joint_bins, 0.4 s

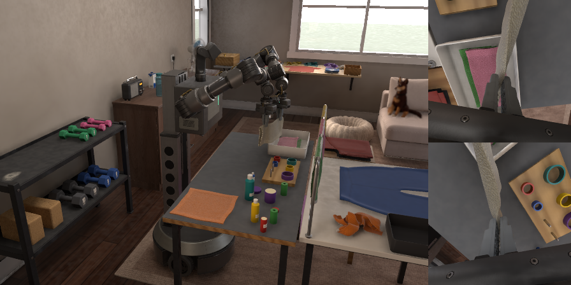R joints 124 0 -106 103 -66 29 125, 444 3 226, 0 0 -100, 94 -35 1, 4. L joints 125 19 -116 106 -68 28 65, 501 153 226, 0 0 -100, -94 35 0, 7. Torso joints 653. Base. Camera 802 -2013 906, -29 88 -36, 95 32 1

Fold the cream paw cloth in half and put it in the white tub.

128 128 128 128 128 128 128 3 128 128 128 128 128 128 128 18 128 128 128 171
